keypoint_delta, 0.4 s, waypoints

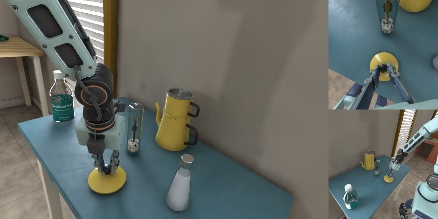R -109 408 400, 1 97 24, 100 0 -5, 24. Base. Camera 468, 6 45 89, 99 -14 0

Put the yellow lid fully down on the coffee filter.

R567381520534501502488501497
